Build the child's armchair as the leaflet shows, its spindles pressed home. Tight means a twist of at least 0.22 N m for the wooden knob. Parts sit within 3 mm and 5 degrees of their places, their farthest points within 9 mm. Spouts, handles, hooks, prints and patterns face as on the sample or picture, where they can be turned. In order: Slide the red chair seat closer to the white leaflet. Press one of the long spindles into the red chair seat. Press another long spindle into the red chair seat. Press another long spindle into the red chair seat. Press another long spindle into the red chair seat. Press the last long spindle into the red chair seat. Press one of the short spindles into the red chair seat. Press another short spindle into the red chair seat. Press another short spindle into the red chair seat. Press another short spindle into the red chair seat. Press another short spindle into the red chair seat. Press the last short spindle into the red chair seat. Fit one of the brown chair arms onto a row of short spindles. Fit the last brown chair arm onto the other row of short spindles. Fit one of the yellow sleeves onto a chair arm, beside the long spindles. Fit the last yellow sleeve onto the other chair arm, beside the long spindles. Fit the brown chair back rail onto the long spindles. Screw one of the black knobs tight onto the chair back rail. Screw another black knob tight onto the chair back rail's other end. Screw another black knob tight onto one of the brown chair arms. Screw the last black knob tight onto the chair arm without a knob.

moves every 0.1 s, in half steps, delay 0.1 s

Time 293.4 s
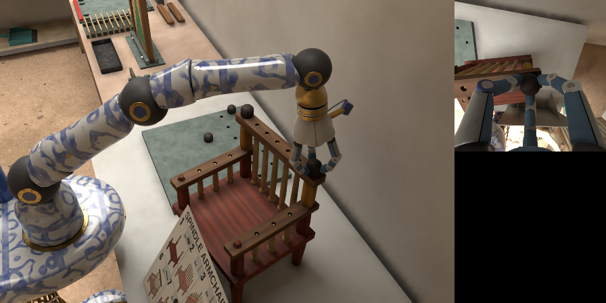C543 R547667417515599500500500400028t500477646i519511646m481511646e459625418

R500494500t500499500i501501500m499500500
R500490500t500498500i501501500m499500500
R498482500t500498500i501501500m499500500
R494470504500498500500t500495500i505503500m495503500
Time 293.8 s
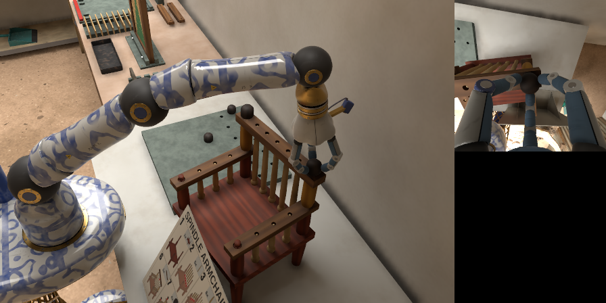C543 R547665417516599500500500400033t500474647i521512646m479512646e459625418

R487460507500492500500t500498500i502502500m497502500
R467462518498480502500t500496500i505503500m495503500
R444468532498468502500t500497500m496502500
R421476544498456500500t500497500i503502501
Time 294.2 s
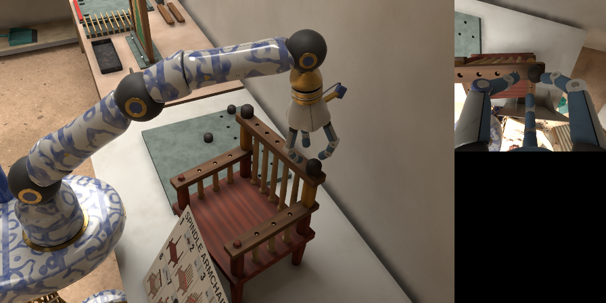C543 R540657421515599501515499401044t500470647i526515646m474515646e452617420

R408486552496448500500
R402490553496444502500m499501500
R402492555496444502500
R402492555496444502500
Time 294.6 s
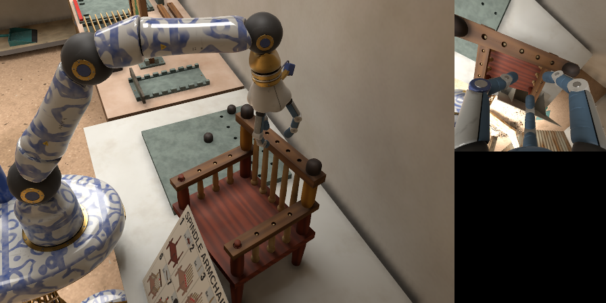C543 R519655433515599504554495416047t500468647i528516647m472516646e429600422

R404492555496444502500
R414502558496444502500
R425518565496444504500
R445538574496444504500
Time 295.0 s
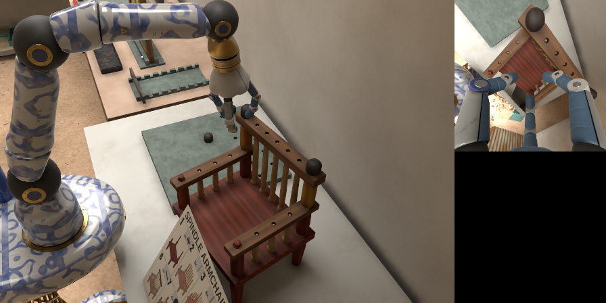C543 R499656447513599506584493447048t500468647i528516647m472516646e414594421

R460556581496444504500
R470566588496444502500
R473572590498444502500
R476574588498444502500
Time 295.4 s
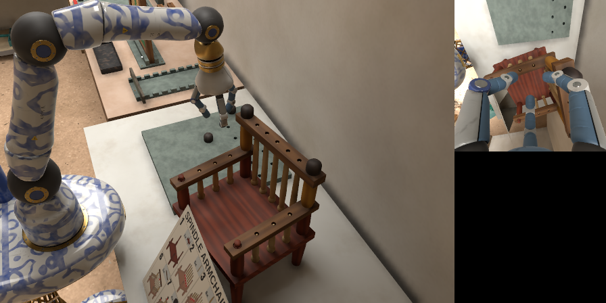C543 R492670466508599507599493488048t500468647i528516647m472516646e416595425

R478574589498446500500
R477574591498446500500
R480574589498446500500
R484576587498448500500
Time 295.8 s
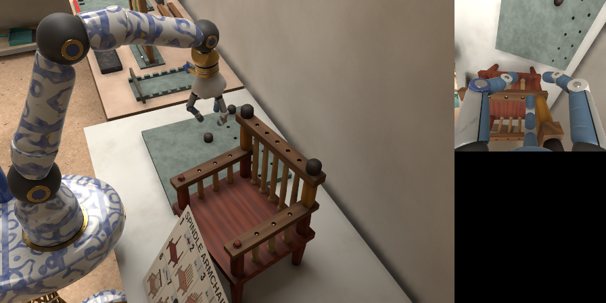C543 R487687486505600506595493530048t500468647i528516647m472516646e424600434

R488578587498450500500
R490578587498452500500
R490578587498450500500
R492578588498450500500
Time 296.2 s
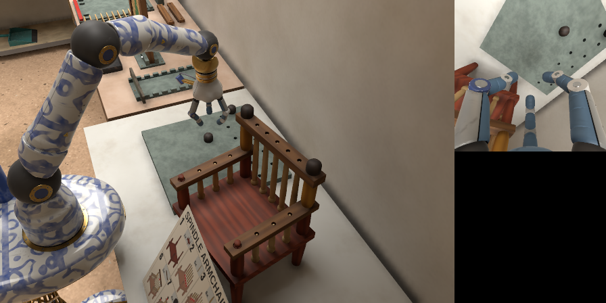C543 R484705506502600505576495564048t500468647i528516647m472516646e435611446

R492578590498452500500
R490580589498452500500
R490580587498452498500
R492578586498452498500
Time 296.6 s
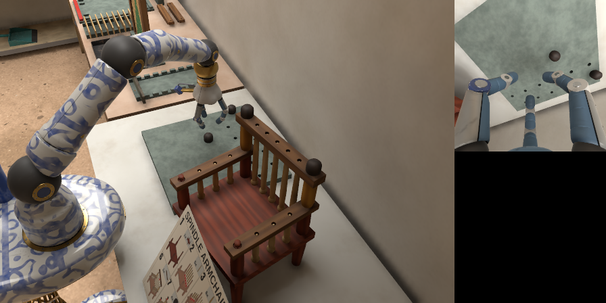C543 R482722526500600502547498588048t500468647i528516647m472516646e442629462

R494576584498454500500
R495574570500460500500
R496570554500470498500
R498552532500482498500
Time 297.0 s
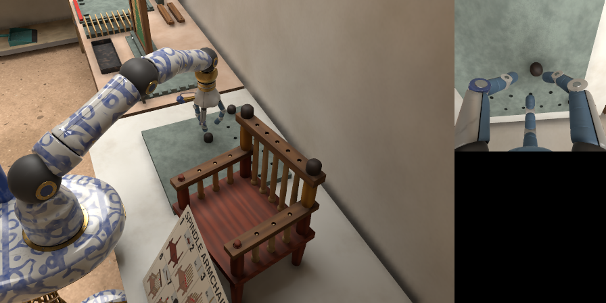C543 R481739542499600500518500598048t500468647i528516647m472516646e443651475

R501534514
R502518502502498498500
R502508500
R502502500
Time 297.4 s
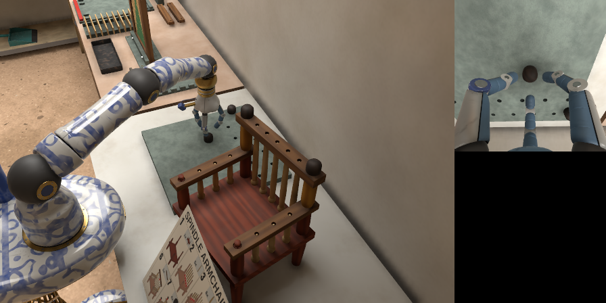C543 R481744544500600500514500599048t500468647i528516647m472516646e443656476

hold
hold
hold
R500500500
R500506500
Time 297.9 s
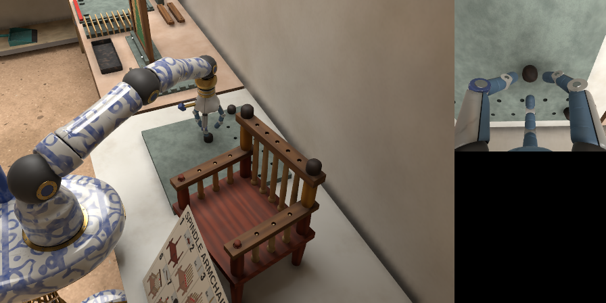C543 R481744544500600501514499599048t500468647i528516647m472516646e443656476

R500514500
R502524498498498500500
R502532498
R500534500t500505500i495497500m504498501
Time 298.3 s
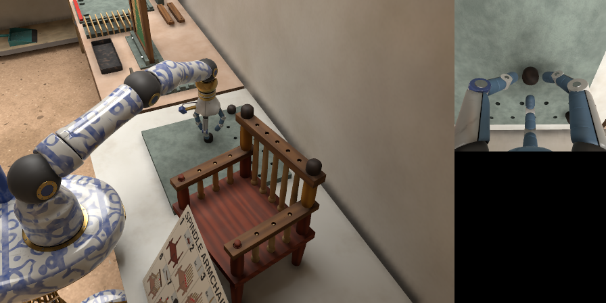C543 R481750543500600500514500599048t500468647i528516647m472516646e443660477

R498530500
R498522500t500505500i495497500m504498500
R500510500t500505500i495497500m505497500
Rt500505500i495497500m505497500
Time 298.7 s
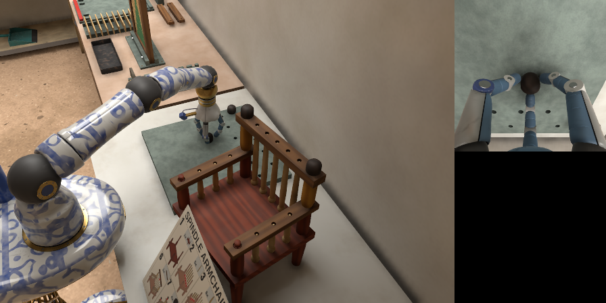C543 R481754544500600500513500599035t500475647i522513647m477514647e443663478

Rt500505500i495497500m505497500
Rt500501500i499499500m502498500
R500500500t500504498i494497497m505497497
Rt500507497i489494495m510494495
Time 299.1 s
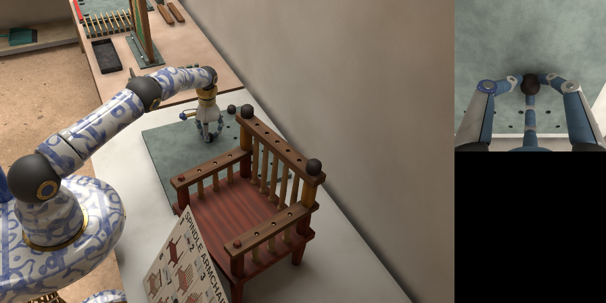C543 R481755544500600500513500599030t500477647i519511647m479512647e443663478

Rt500510495i486492493m513493493
Rt500510496i487492494m513493494
R500496500
R500488500
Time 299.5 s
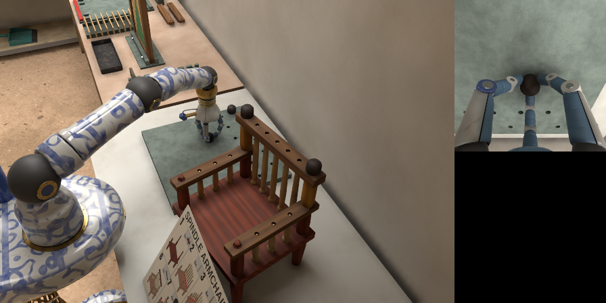C543 R481754544500600500513500599028t500478646i519511647m480511646e443663478

R500474494500498500500
R501458486
R502442468502494500500
R504432444500488502500
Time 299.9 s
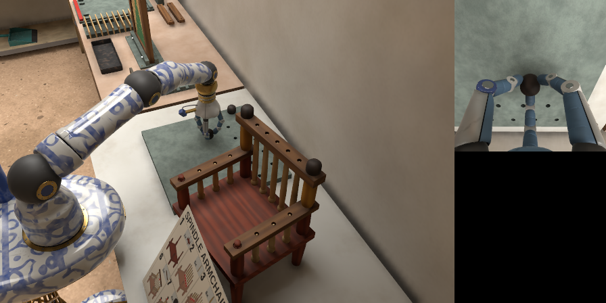C543 R481746540500600500511499599028t500478646i519511647m480511646e444652474

R503426424500484502500
R504424412500482500500
R505424404498482500500
R507422402498482502500e500416416
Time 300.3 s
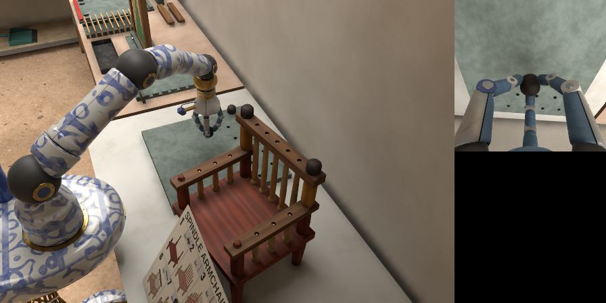C543 R482730521501600501498499600028t500478646i519511647m480511646e445630459

R507422402498482502500
R507424402498480502500
R505424402500480502500
R505424404500480502500
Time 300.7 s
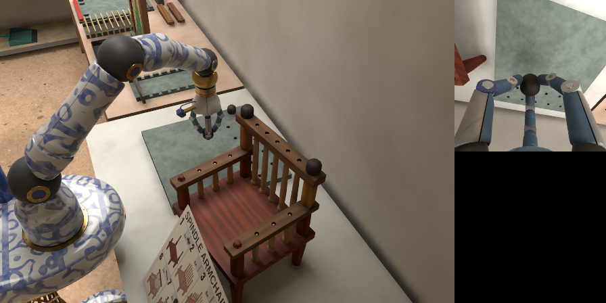C543 R483713500501600501483499599028t500478646i519511647m480511646e441613440

R507424402498482502500
R509424402498482502500
R509432400498482502500
R512444395500484502500
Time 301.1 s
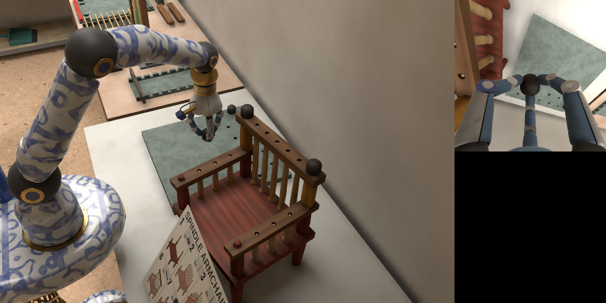C543 R484697478500600501470500595028t500478646i519511647m480511646e432602425

R514458389500488500500
R516472383498490500500
R519480381498492502500
R521484381500492502500
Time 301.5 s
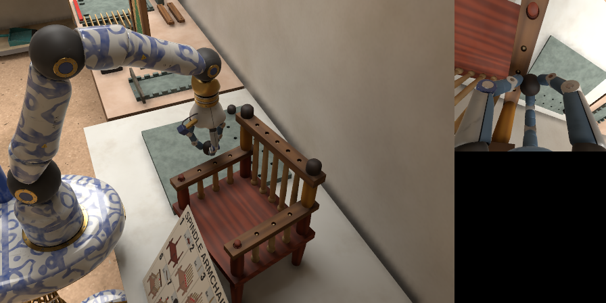C543 R487690452500600501462499593028t500478646i519511647m480511646e422596415

R521488381500490500500m512494495
R523488381498484500500
R529492382498480500500
R535496382498474500500
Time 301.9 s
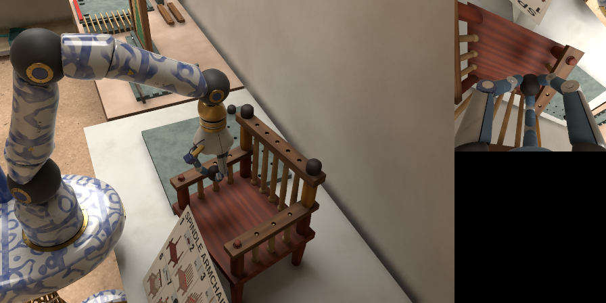C543 R492688426500600501452499588028t500478646i519511647m480511646e419595408

R535500382498470500500
R534502384500468500500
R534502390500468498500
R534504396498470498500
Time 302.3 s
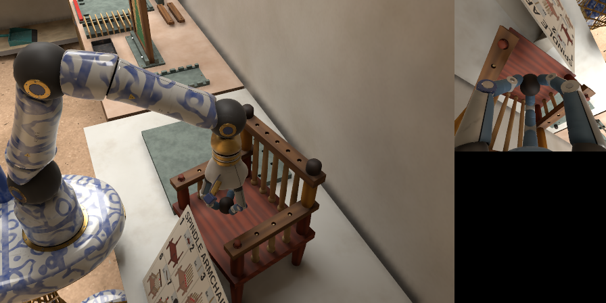C543 R500688400500600501432499574028t500478646i519511647m480511646e424598400

R526506418498476498500
R518510445498486500500
R508508471498492500500
R503506488
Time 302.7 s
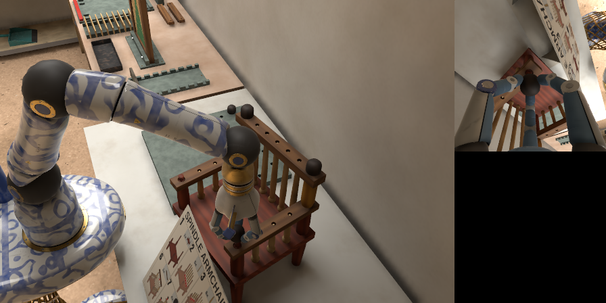C543 R504690386499600500423499564028t500478646i519511647m480511646e428601394

R500504498
Ri488491493m511493495
hold
hold
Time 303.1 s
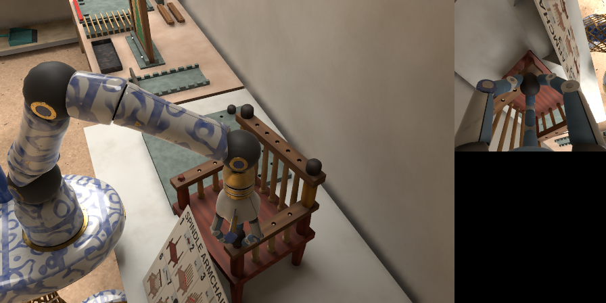C543 R504690386500600500423500564028t500477646i519510646m480511646e428601394

R500502502
R502506504498500498500
R502508504
R500508504498500500500
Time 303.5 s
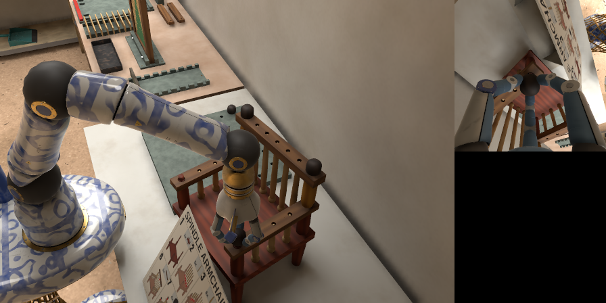C543 R504691387501600499423501564028t500477646i519510646m480511646e428601394

R500510502
R500510502
R500508502i489492495m511494496
R500506500
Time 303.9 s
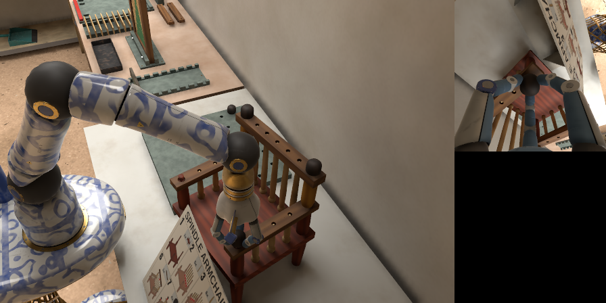C543 R504693387500600499423501564028t500477646i519510646m480511646e429602394

R500504500
R500502500
hold
hold
R500500500500544500500
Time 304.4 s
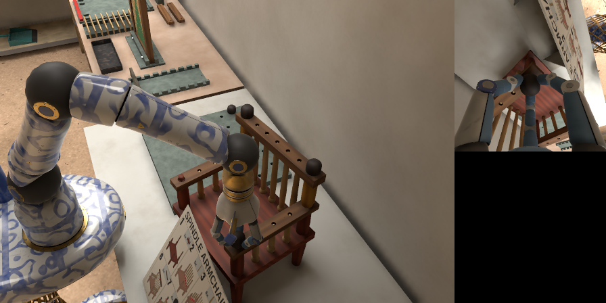C543 R504694387501600499426501568028t500478646i519510647m480512646e429602394

R500502500500588498500
R500502500500602498500i487493494m511493495
R500502500500602500500
R500502500500602500500
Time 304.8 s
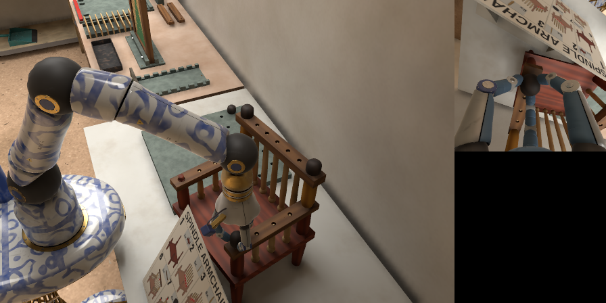C543 R504694387501600498485502599028t500478646i519510647m481512646e430601398

R500502500500602500500
R500502498500602500500
R500502498500604500500
R500502500500604498500
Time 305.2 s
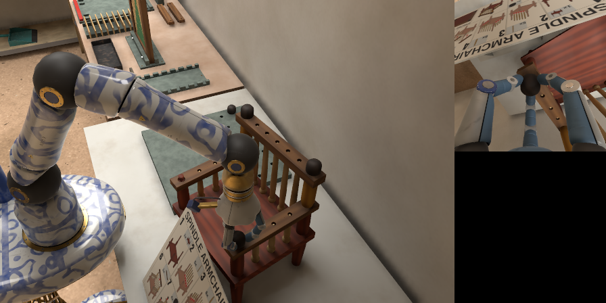C543 R504694387500600498560501580028t500478646i519510647m481512646e431601401

R500502500500602498500
R500502498500602500500m510492495
R502502498500604500500
R500502498500604498500
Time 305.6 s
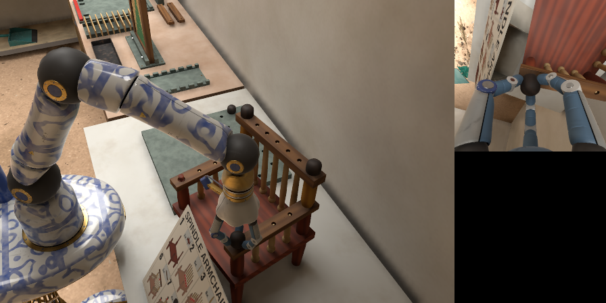C543 R504694387500600499599500514028t500478646i520510647m481511646e431601405

R500502498500602498500
R500502498500602500500e503500508
R500502498500602500500
R500502498498602498500
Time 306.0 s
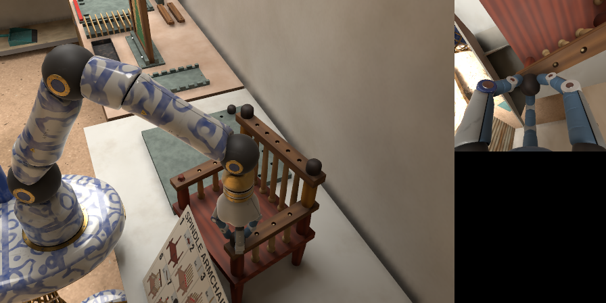C543 R504694387501600499580499439028t500478646i519510647m481511646e432601407

R500502498498604498500i486494494m509492496
R500502498500604498500
R500502498500602500500
R498502498500602500500
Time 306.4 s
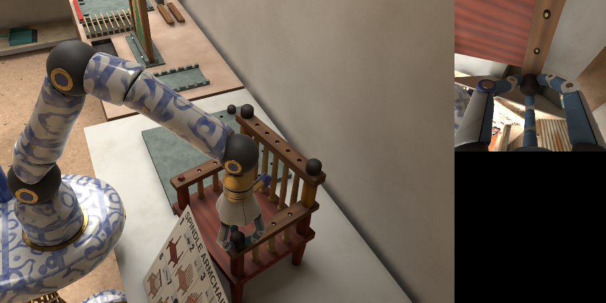C543 R505694387501600499513499401028t500477646i519510646m480511647e433601411

R498502500500602498500
R500502500500602498500
R500502500500604500500
R500500500500604500500
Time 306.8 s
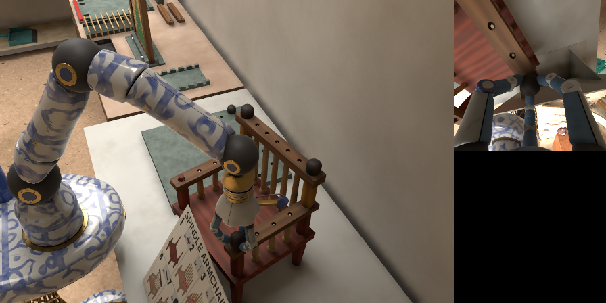C543 R504695387501600499438500422028t500478646i518510646m480511647e434602415

R500502500498602498500t500508497i491495496m508495497
R500502500498602498500t500503499i497498499m503498499
R500500500500588500500t500499500i501500500m499500500
R500502500500512500500t500499500i501501500m499500500
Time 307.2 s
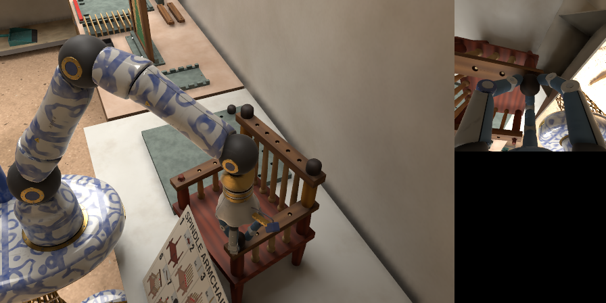C543 R504695387501600499401500484030t500477646i520511647m479511647e435603419

R500502500500432500500t500498500i501501500m498500500
R500500498500400502500t500497500i501501500m498501500
R500498500500394502500t500494500i506503500m496503500
R500498500500392502500m496503500
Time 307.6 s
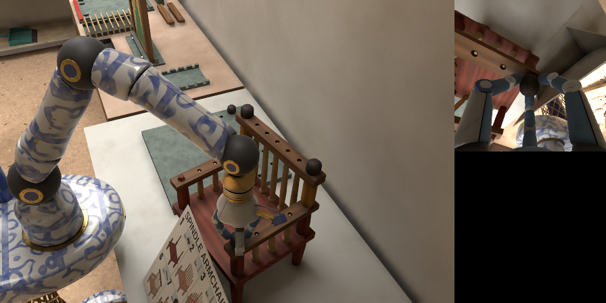C543 R504695387500600499431499428037t500473647i522513647m476512647e434602416

R500500500500392500500
R500500500500392500500
R500500500500392502500
R500500500500394502500
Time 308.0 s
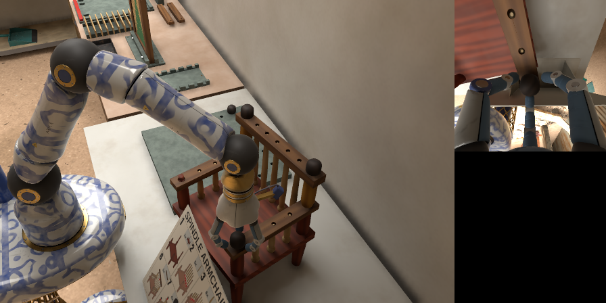C543 R504695387501600498507498400044t500470647i526515647m473514647e433601412

R500500500502394502500
R500500500502392502500
R500500500500392502500
R500498500500392500500
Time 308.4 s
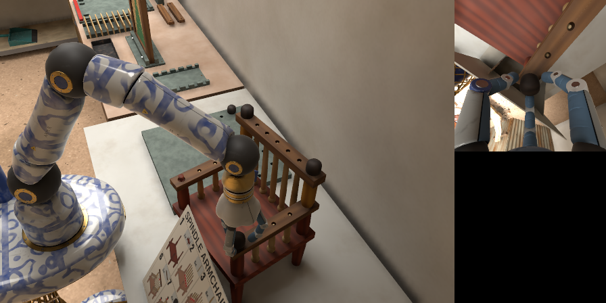C543 R504695387500600498578499438045t500470647i526515647m473514647e432601408

R500498500500394500500
R500500500500394502500
R500500500500392502500
R500500500500392502500m500501500
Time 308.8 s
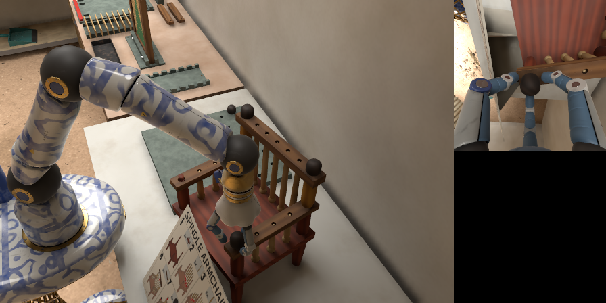C543 R505695387501600498599500515045t500470647i526515647m473514647e431601405

R500500500500394502500
R500500500500394502500
R500500500500392500500
R498500500500392500500e494502475
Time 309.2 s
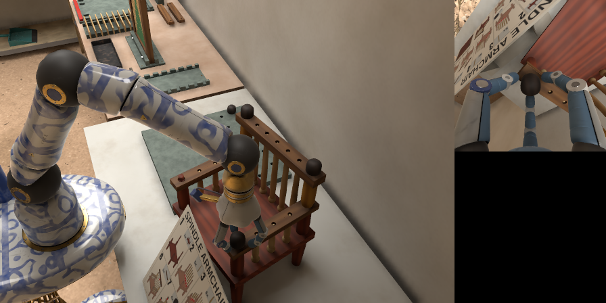C543 R505695387501600498555501583045t500470647i526515647m473515647e431601401

R500498500500394502500t500503500i497499500m503498500
R500498500500394502500t500503499i495498498m505497498
R500500500500392502500t500506498i491495497m509495497
R498500500500392502500t500501500i499500500m501500500
